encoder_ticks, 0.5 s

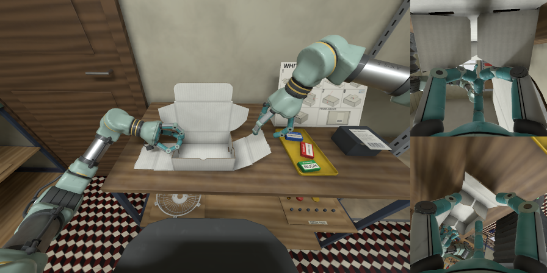R joints 109 48 -94 103 -105 96 22, 515 -201 151, 17 23 -96, -98 -6 -18, 71, tips 0 -43 146, 38 22 147, -38 22 146. L joints 46 34 -28 92 -98 92 37, 517 87 87, -1 -94 -34, 88 15 -45, 10, tips 0 11 129, 7 -9 129, -14 -9 132. Torso joints 250. Base. Head 1 42. Camera 106 0 473, 75 1 -67, 1 -100 0
3285,2590,976,3220,855,3137,2301,71,0,-43,146,38,22,147,-38,22,146,2568,2432,1726,3093,934,3095,2472,10,0,11,129,7,-9,129,-14,-9,132,250,0,0,2048,2055,2522

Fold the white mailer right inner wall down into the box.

3174,2765,1027,3269,894,2921,2046,71,0,-44,146,38,22,146,-38,22,146,2556,2426,1724,3075,939,3095,2457,17,0,17,132,14,-8,132,-15,-9,132,250,0,0,2048,2055,2521
